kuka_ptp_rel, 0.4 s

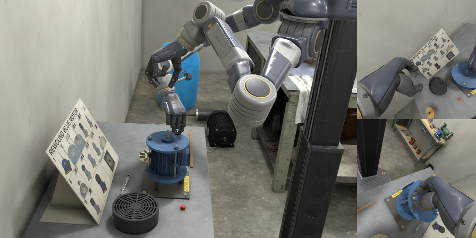R joints 35 61 -103 76 102 -65 -87, 396 -60 206, 0 0 -100, -50 87 0, 1, tips 11 36 125, 20 61 125, 7 44 71, -10 40 63, -22 40 56. L joints 54 74 -70 123 55 -91 48, 443 165 472, 2 1 -100, -98 17 -2, 26, tips 15 -27 124, 24 -67 125, 7 -67 125, -10 -40 66, -21 -39 59. Torso joints 820. Base. Camera 406 1308 898, -1 -90 -43, -100 -2 5

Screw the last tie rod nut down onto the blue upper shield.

R: PTP_REL {A1 0.01, A2 0.00, A3 -0.02, A4 0.05, A5 -0.02, A6 0.03, A7 0.04}
R: GRIP(0.0)
R: SET_thumb({thumb_x -5.8, thumb_y 5.4, thumb_z 0.1})
R: SET_index({index_x 6.2, index_y -5.3, index_z 0.0})
L: PTP_REL {A1 0.05, A2 -0.01, A3 0.00, A4 0.06, A5 0.01, A6 -0.01, A7 0.00}
L: GRIP(26.3)
